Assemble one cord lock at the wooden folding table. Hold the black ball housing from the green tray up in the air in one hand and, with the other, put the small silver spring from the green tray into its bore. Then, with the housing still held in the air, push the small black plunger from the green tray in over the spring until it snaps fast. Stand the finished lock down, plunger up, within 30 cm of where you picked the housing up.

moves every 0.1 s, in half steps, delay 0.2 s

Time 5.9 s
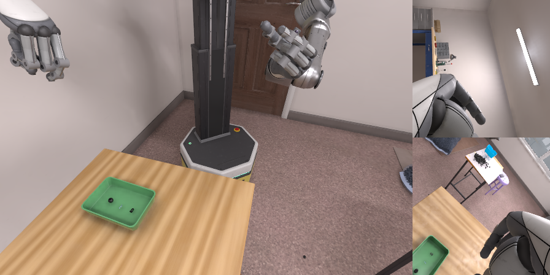C540 R421541347477596487592517464014t516530622i518572624m507547581r489543572e396475443 L527524352429438465456500590013t515470634i516429635m507453581r489456572e593535461

L502496505
hold
hold
R503500504 L500498504
R503504504e504514493 L502504505e492498494
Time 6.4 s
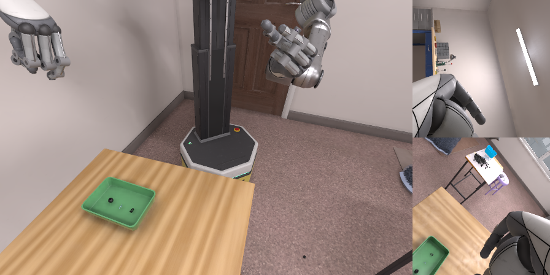C540 R421541347477596487592517464014t516530622i518572624m507547581r489543572e396474444 L527524353429439465456500590013t515470634i516429635m507453581r489456572e594535461

R502512505e504524493 L502512505e492506494
R501520503e504532493 L503522504e492518494
R501528503e504540493 L501528503e491528495
R501536503e503546495 L501536503e491534495
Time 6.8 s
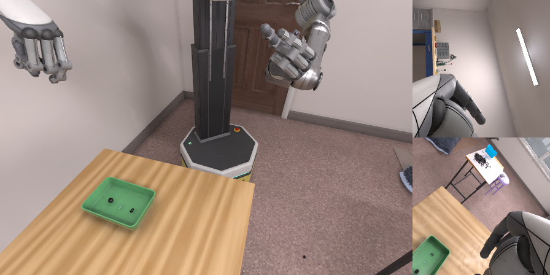C540 R421543348477596487592517464014t516530622i518572624m507547581r489543572e396476444 L527526353429438465456500590013t515470634i516429635m507453581r489456572e594536461

R502544505e503550495 L500542504e488536496
R503548504e504554493 L502550505e486536497
R501542503e504550493 L503544504e487534495
R501538503e504548493 L503536504e491534495
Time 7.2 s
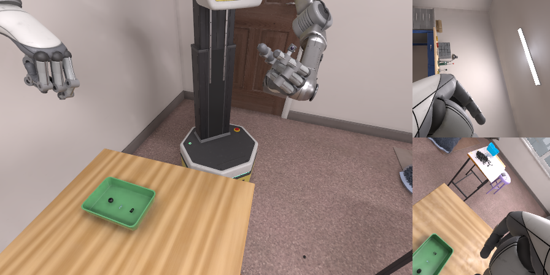C540 R421552348477596487592517464014t516530622i518572624m507547581r489543572e396484443 L527535353429438465456500590013t515470634i516429635m507453581r489456572e594544461

R503536504e503546495 L502534505e493534496
R502534505e503544495 L502534505e493534496
R501532503e503544495 L501532503e493534496
R501534503e504548493 L501534503e491536495
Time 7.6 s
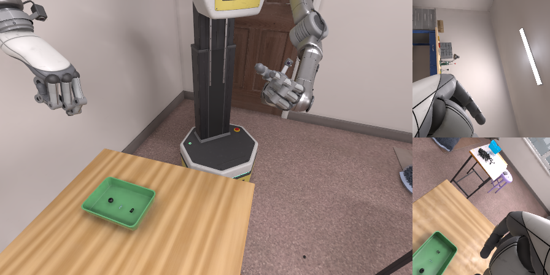C540 R421561347477596487592517464014t516530622i518572624m507547581r489543572e396493443 L527544353429438465456500590013t515470634i516429635m507453581r489456572e593552461

R501540503e504550493 L500540504e491536495
R501540503e503548495 L502540505e493536496
R503536504e503548495 L503536504e493536496
R502534505e503546495 L503534504e493536496
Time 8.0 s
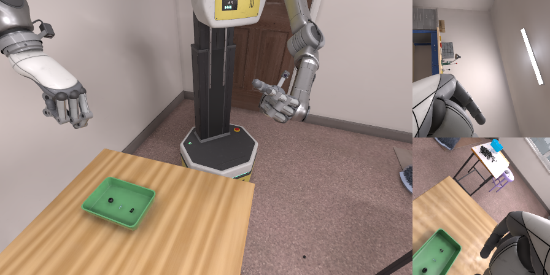C540 R421570347477596487592517464014t516530622i518572624m507547581r489543572e396501443 L527553353429438465456500590013t515470634i516429635m507453581r489456572e593560461

R500536504e503546495 L502534505e493536496
R501536503e504546493 L501536503e493536496
R501540503e504550493 L501540503e491538495
R501542503e503552495 L501542503e490540497
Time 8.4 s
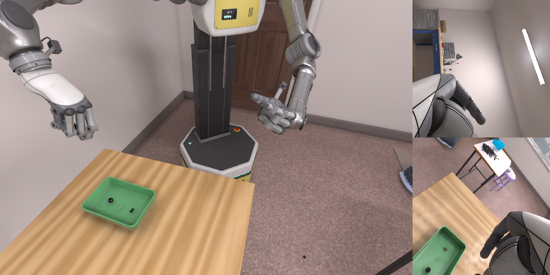C540 R421578348477596487592517464014t516530622i518572624m507547581r489543572e396510443 L527561353429438465456500590013t515470634i516429635m507453581r489456572e593569461

R501540503e503550495 L503540504e492538498
R503536504e503548495 L502536505e493536496
R503534504e503546495 L502534505e493534496
R501534503e503544495 L501534503e493534496
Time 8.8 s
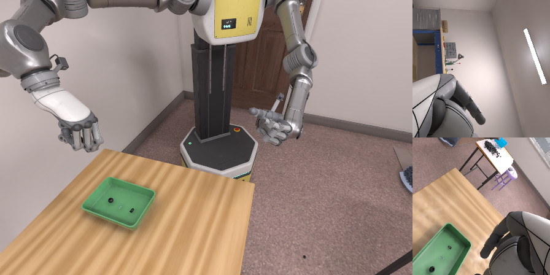C540 R421587347477596487592517464014t516530622i518572624m507547581r489543572e396519443 L527571353429438465456500590013t515470634i516429635m507453581r489456572e593578461

R501538503e503548495 L501538503e493536496
R501538503e503550495 L501540503e493538496
R501538503e503550495 L503538504e493540496
R501536503e503548495 L502536505e495538497
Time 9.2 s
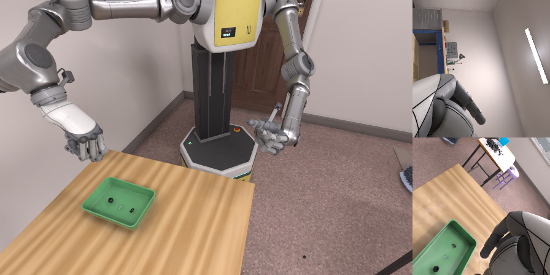C540 R421596347477596487592517464014t516530622i518572624m507547581r489543572e396527443 L527579353429438465456500590013t515470634i516429635m507453581r489456572e593586461

R502538505e503548495 L502538505e493536496
R503536504e503546495 L501536503e491536495
R501538503e503548495 L501536503e491538495
R501538503e503548495 L501538503e493538496
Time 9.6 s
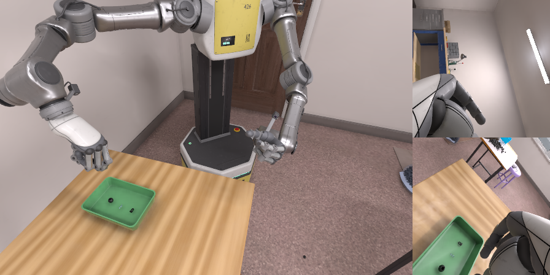C540 R421605348477596487592517464014t516530622i518572624m507547581r489543572e396536443 L528588353429438465456500590013t515470634i516429635m507453581r489456572e593595461

R501540503e503548495 L501540503e493538496
R501534503e503546495 L501536503e495540497
R501530503e502546496 L502530505e499540497
R501522503e502538496 L502522505e499532497
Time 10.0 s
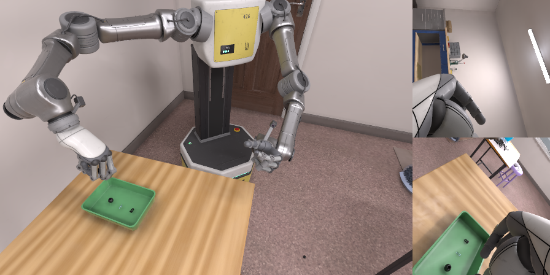C540 R421614348477596487592517464014t516530622i518572624m507547581r489543572e396547443 L527598353429438465456500590013t515470634i516429635m507453581r489456572e593606461

R501514503e503526495 L501512503e495518497
R501504503e503514495 L501504503e493506496
hold
hold
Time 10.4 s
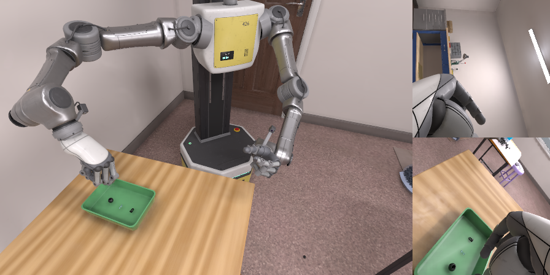C540 R421618347477596487592517464014t516530622i518572624m507547581r489543572e396551443 L527601353429438465456500590013t515470634i516429635m507453581r489456572e594611461

R501506503i500499500
R501516503t500502500i500498500
R502532501i500497499m500500499r500500499
R502544501t500507499i501493498m500500497r500500497
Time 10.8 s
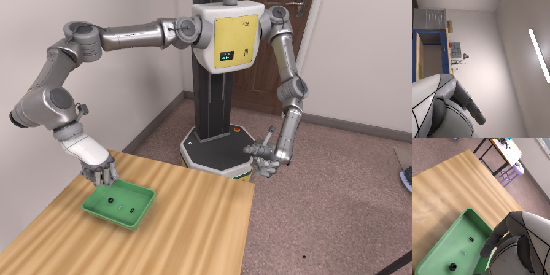C540 R421619348477596487592517464013t516530622i518572624m507547581r489543572e396552443 L527601353429438465456500590013t515470634i516429635m507453581r489456572e594612461

R503552499t500502500i500498500m500501500r500500499
R501548498497500501500t500504499i500496499m500501500
R502536501t500499501i500501501m500500502r500500502
R501520503m500500501r500500501
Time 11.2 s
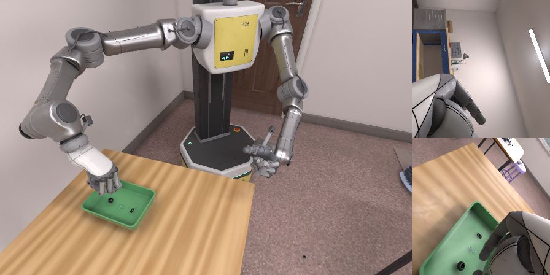C540 R421629347477596487592517464007t517534622i518568623m507547579r489543570e397556442 L527601353429439465456500590013t515470634i516429635m507453581r489456572e594612461

hold
R501500503t500499500
hold
L501498503
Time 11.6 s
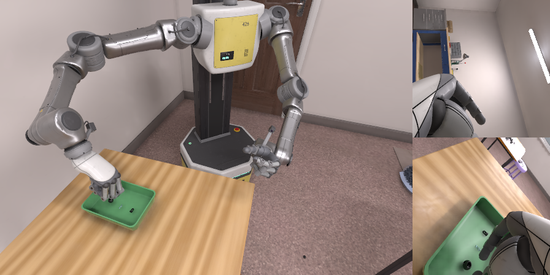C540 R421633347477596486592517464008t517533622i518568624m507547580r489543571e397559442 L527601353429438465456500590013t515470634i516429635m507453581r489456572e594612461

hold
hold
hold
R500498500
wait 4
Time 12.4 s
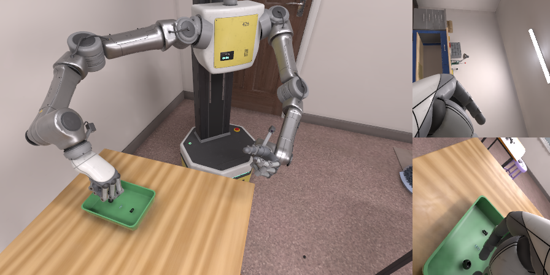C540 R421633346477596486592517464008t517533622i518568624m507547580r489543571e397560441 L527601353429438465456500590013t515470634i516429635m507453581r489456572e594612461

R503498504
R503502504
R503506504
R503508504
R503508504
R503508504
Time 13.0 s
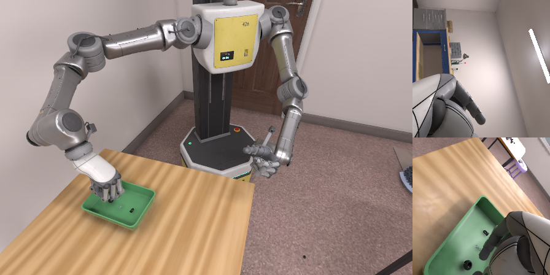C540 R422634347477596486592517464008t517533622i518568624m507547580r489543571e397560441 L527601353429438465456500590013t515470634i516429635m507453581r489456572e594612461

R504508502
R504506502
R504506502
R503508504
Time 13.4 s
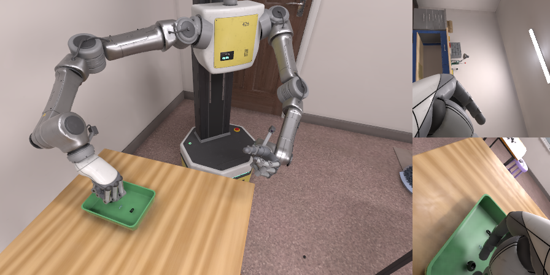C540 R422637347477596486592517464008t517533622i518568624m507547580r489543571e397561441 L527601353429438465456500590013t515470634i516429635m507453581r489456572e594612461

R503508504
R501508503
R501506503
R501504503
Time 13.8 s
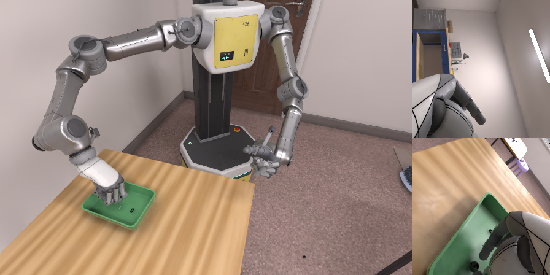C540 R422639347477596486592517464008t517533622i518568624m507547580r489543571e398562441 L527601353429438465456500590013t515470634i516429635m507453581r489456572e594612461

R501502503
R501502503
R501502503
R501502503
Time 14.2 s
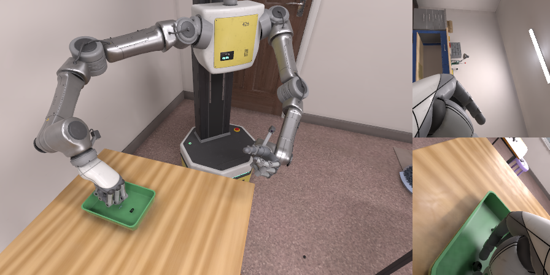C540 R422641347477596486592517464008t517533622i518568624m507547580r489543571e398563441 L527601353429438465456500590013t515470634i516429635m507453581r489456572e594612461

R501502503
hold
R501502503
hold
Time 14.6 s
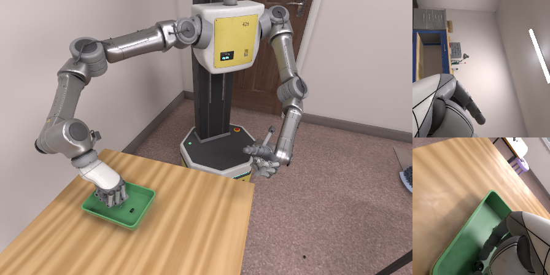C540 R422642347477596486592517464008t517533622i518568624m507547580r489543571e398564441 L527601353429438465456500590013t515470634i516429635m507453581r489456572e594612461

R501504503
R501506503i499501501
R501498503
hold
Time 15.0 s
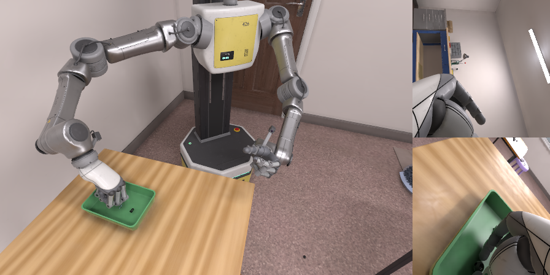C540 R423642347477596486592517464008t517533622i519567623m507547580r489543571e398564440 L527601353429438465456500590013t515470634i516429635m507453581r489456572e594612461

Ri499502501
Ri499502501
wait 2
R496498503497498492500t500501500i499501501
R495500502495496484500t500503499i500499500
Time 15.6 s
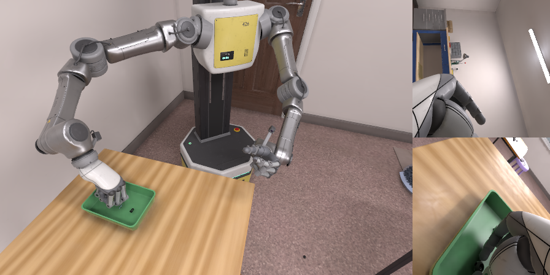C540 R423642347477596486592517464008t517533622i518567623m507547580r489543571e398564440 L527601353429438465456500590013t515470634i516429635m507453581r489456572e594612461

R495502502492496480500t501506498i501495498m500500497r500500497
R496502503491496482500t500507498i501492497
R499500502495496488500t500499501i500500501m500500501r500500501
hold
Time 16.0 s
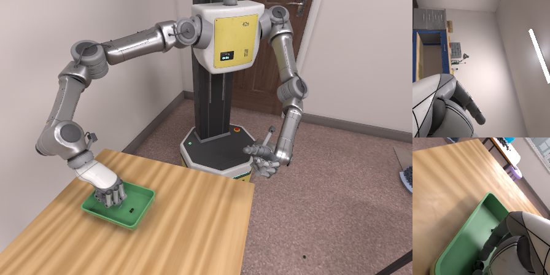C540 R422642346486598483594507466005t517536622i518567623m507547579r489543571e397567442 L527601353429439465456500590013t515470634i516429635m507453581r489456572e594612461

R501498503500500500500t499497501i499502501r500500502
Rt500500501i500500501
Rt500504499i500496499m500500499r500500499
Rt500507498i501493498m500500496r500500497
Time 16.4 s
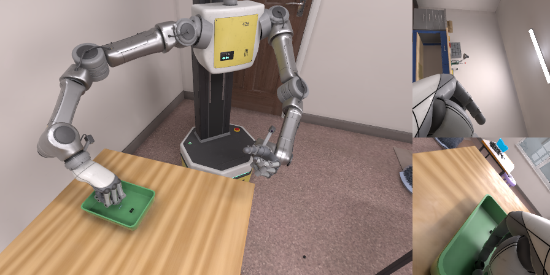C540 R422642346492598481594501467005t517536622i518566623m507547580r489543571e397569443 L527601353429438465456500590013t515470634i516429635m507453581r489456572e594612461

Ri501493497r500500497
Rt500507498m500500496r500500497
R501496503t500507498i501494498m500500497r500500497
R502490501t500507498m500500497r500500497
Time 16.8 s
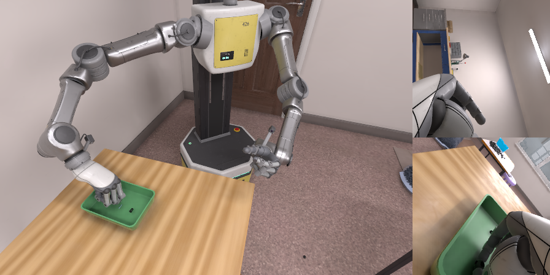C540 R422642346492598481594502467002t517537622i519564623m507547577r489543569e396569443 L527601353429438465456500590013t515470634i516429635m507453581r489456572e594612461

R502478501t500506498m500500497r500500497
R503466504
R505450503t500506498m500500497r500501497
R511438501500498500500
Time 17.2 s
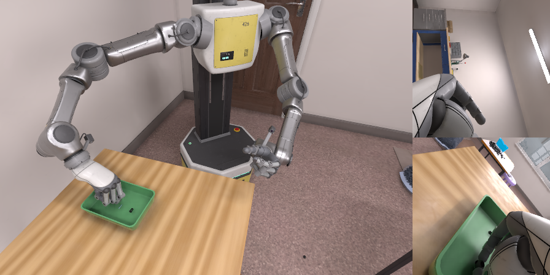C540 R422641346492598481594502467002t518537622i519564624m507547573r489543565e396568443 L527601353429438465456500590013t515470634i516429635m507453581r489456572e594612461

R526434502500492500500t500506498m500500497r500501497
R545438501500488500500
R565444500500482500500t500506498m500501498r500501498
R580450498501480498500
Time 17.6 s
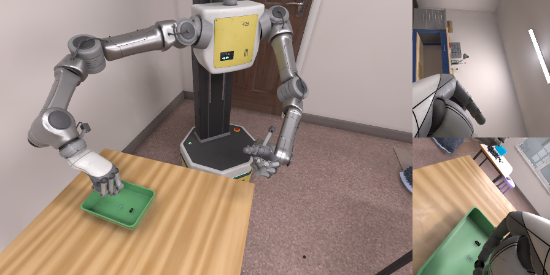C540 R425629346492598480595502469002t518537622i519564624m507547570r489544562e396562444 L527601353429438465456500590013t515470634i516429635m507453581r489456572e594612461

R589454498501478498500
R591454498500476500500t500506498m500501499r500501500
R593454498500476500500
R593454498500476500500
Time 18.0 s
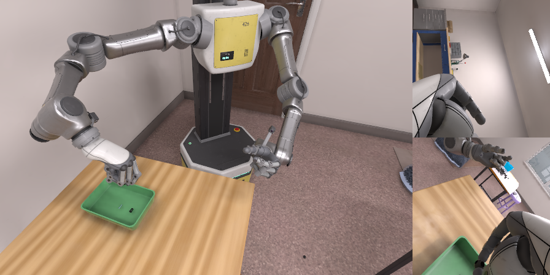C540 R441619346495598480599502483002t518537622i519564624m507548568r489545560e399559439 L527601353429438465456500590013t515470634i516429635m507453581r489456572e594612461

R590452499500476500500
R590454499501476498500
R591454498501476498500
R591454498500476500500
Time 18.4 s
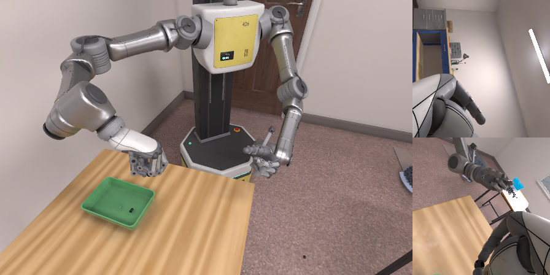C540 R460609345498598479600502501003t518537622i519564624m507549567r489546560e406559431 L527601353429438465456500590013t515470634i516429635m507453581r489456572e594612461

R591454498498476499500
R593454498499476497500
R591454498500476500500 L499496502
R590454499500476500500 L497494501
